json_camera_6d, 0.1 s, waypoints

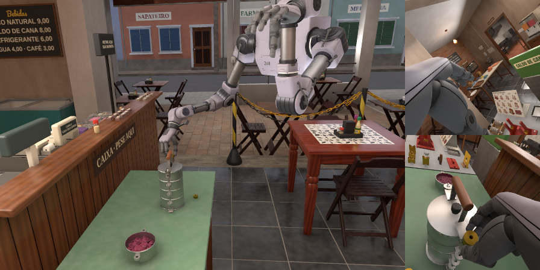R -160 103 1538, 23 96 13, -68 26 -68, 23, tips 15 28 124, 22 66 125, 5 67 125, -12 43 55, -28 39 52. L 165 -255 797, -38 92 -12, 64 35 69, 96, tips 15 12 123, 26 -105 124, 5 -106 125, -16 -106 122, -40 -102 103. Base. Camera 1601, -3 -95 -31
{"right": {"position": [-0.160, 0.103, 1.538], "rotation": [0.694, -0.064, -0.717, -0.683, 0.256, -0.684], "gripper": 0.023, "thumb": [0.015, 0.028, 0.124], "index": [0.022, 0.066, 0.125], "middle": [0.005, 0.067, 0.125], "ring": [-0.012, 0.043, 0.055], "little": [-0.028, 0.039, 0.052]}, "left": {"position": [0.165, -0.255, 0.797], "rotation": [-0.672, -0.186, 0.717, 0.636, 0.351, 0.687], "gripper": 0.096, "thumb": [0.015, 0.012, 0.123], "index": [0.026, -0.105, 0.124], "middle": [0.005, -0.106, 0.125], "ring": [-0.016, -0.106, 0.122], "little": [-0.040, -0.102, 0.103]}, "base": [0.000, 0.000, 0.000]}

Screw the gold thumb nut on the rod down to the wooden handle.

{"right": {"position": [-0.159, 0.102, 1.536], "rotation": [0.741, -0.094, -0.665, -0.625, 0.269, -0.733], "gripper": 0.023, "thumb": [0.015, 0.028, 0.124], "index": [0.022, 0.065, 0.125], "middle": [0.005, 0.067, 0.125], "ring": [-0.012, 0.043, 0.055], "little": [-0.028, 0.040, 0.052]}, "left": {"position": [0.165, -0.255, 0.797], "rotation": [-0.672, -0.186, 0.717, 0.636, 0.350, 0.687], "gripper": 0.096, "thumb": [0.015, 0.012, 0.123], "index": [0.026, -0.105, 0.124], "middle": [0.005, -0.106, 0.125], "ring": [-0.016, -0.106, 0.122], "little": [-0.040, -0.102, 0.103]}, "base": [0.001, 0.000, -0.001]}
